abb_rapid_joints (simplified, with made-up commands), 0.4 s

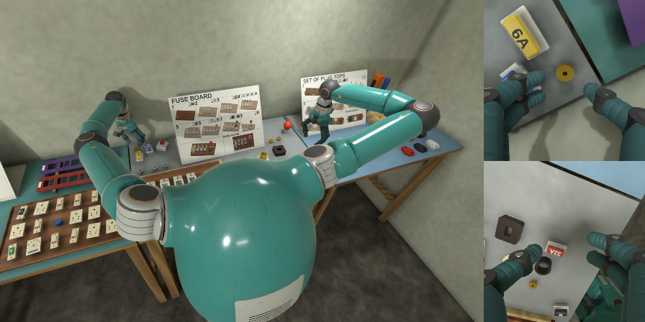R joints 73 115 -70 123 -74 77 3, 304 -446 172, 1 0 -100, -93 -38 -1, 47, tips 0 -33 145, 12 32 147, -12 32 147. L joints 82 44 -68 46 -92 80 72, 630 283 60, 7 -5 -100, 59 81 0, 40, tips 0 29 145, 12 -28 147, -12 -28 146. Torso joints 485. Base. Camera -331 162 856, 63 -28 -72, -35 -93 6
T_ROB_R: MoveAbsJ [73.3,115.2,-70.0,122.6,-74.2,77.4,2.8], v10, fine, tool0;
T_ROB_R: g_MoveTo 47.3;
T_ROB_R: Set_thumb [0.0,-32.6,144.9];
T_ROB_R: Set_index [11.5,31.7,146.5];
T_ROB_R: Set_middle [-11.5,32.0,146.7];
T_ROB_L: MoveAbsJ [81.7,43.6,-68.2,46.0,-92.3,80.5,72.0], v10, fine, tool0;
T_ROB_L: g_MoveTo 40.1;
T_ROB_L: Set_thumb [0.0,29.2,145.4];
T_ROB_L: Set_index [11.5,-27.9,146.7];
T_ROB_L: Set_middle [-11.5,-28.0,146.5];
Set_torso [485.0];
Set_base [0.0,0.0,0.0];

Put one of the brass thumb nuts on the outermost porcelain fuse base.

T_ROB_R: g_MoveTo 47.5;
T_ROB_R: Set_thumb [0.0,-32.5,145.1];
T_ROB_R: Set_index [11.5,31.5,146.6];
T_ROB_R: Set_middle [-11.5,32.4,146.8];
T_ROB_L: MoveAbsJ [79.5,41.6,-68.6,43.5,-92.9,77.6,70.8], v80, fine, tool0;
T_ROB_L: g_MoveTo 40.4;
T_ROB_L: Set_thumb [0.0,29.4,145.7];
T_ROB_L: Set_index [11.5,-28.3,146.5];
T_ROB_L: Set_middle [-11.5,-28.3,146.5];
